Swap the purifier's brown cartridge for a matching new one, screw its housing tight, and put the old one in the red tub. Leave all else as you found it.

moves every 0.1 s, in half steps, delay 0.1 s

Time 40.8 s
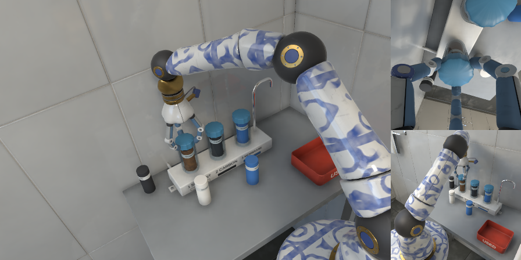C539 R464647415500600500555499416050t500467646i529516646m472517646e535572378

R502500501500476500500
hold
hold
R500480500
R500458500
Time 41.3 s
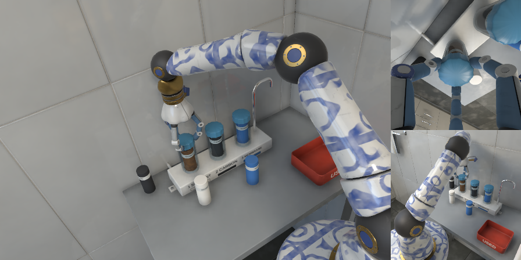C539 R464647415500600500570500429050t500467646i529516646m472517646e536572378

R500430500
R500412500
R498410499
R497424496500502500500
R486450482500508500500
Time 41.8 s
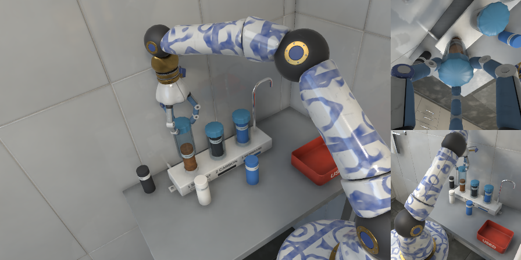C539 R464627415500600500570500428050t500467646i529516646m472517646e534569374

R473474463500516500500
R456496439500520500500
R444510425500524500500
R443522420500526500500
R443530423500526500500
